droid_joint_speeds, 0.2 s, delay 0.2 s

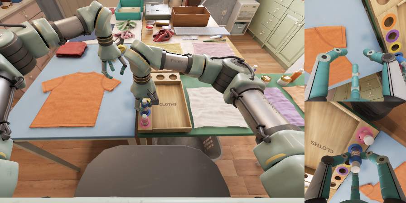R joints 80 8 -80 98 -143 125 134, 444 34 94, 0 -2 -100, -1 100 -2, 25, tips 0 -20 146, 19 11 146, -17 10 146. L joints 95 27 -94 71 -120 109 -80, 606 183 140, 0 0 -100, 1 -100 0, 46, tips 0 31 147, 27 -15 147, -27 -15 147. Torso joints 325. Base. Head 0 52. Camera 103 1 553, 62 0 -79, 0 -100 0

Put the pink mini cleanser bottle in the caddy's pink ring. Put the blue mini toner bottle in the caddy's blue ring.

[-0.02, 0.00, -0.01, 0.00, -0.01, -0.02, 0.00, 0.93, 0.000, 0.000, 0.000, 0.000, 0.000, 0.000, 0.000, 0.000, 0.000, 0.00, 0.00, 0.00, 0.00, 0.00, 0.00, 0.00, 0.67, 0.000, 0.000, 0.000, 0.000, 0.000, 0.000, 0.000, 0.000, 0.000, 0.000, 0.000, 0.000, 0.00, 0.00, 0.00]
